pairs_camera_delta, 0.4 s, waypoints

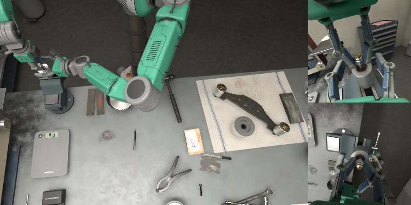R -506 -165 894, -1 33 94, -5 -94 33, 19. L -505 -161 903, -97 -5 23, 13 -93 33, 72. Base. Camera 1010, 0 -34 -94

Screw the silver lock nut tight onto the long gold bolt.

R: position x=+0 y=+0 z=-5 rotation rx=+0.3 ry=-1.6 rz=-4.7 grip=-19 | L: position x=+0 y=+0 z=+0 | base forward=+0 left=+0 turn_left=+0.0
